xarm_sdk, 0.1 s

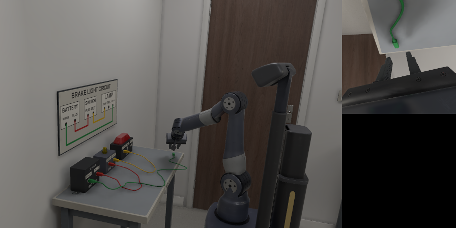R 421 -286 910, 22 -64 -74, 94 34 -1, 36. Base. Camera 100 1249 1461, 22 -95 -22, -97 -24 7
arm.set_servo_cartesian([421.4, -285.6, 909.9, -179.2, 42.4, 110.6])
arm.set_gripper_position(276)
base.move(0.0, 0.0, 0.0)

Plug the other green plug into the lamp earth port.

arm.set_servo_cartesian([421.7, -285.4, 909.9, -179.2, 42.4, 110.2])
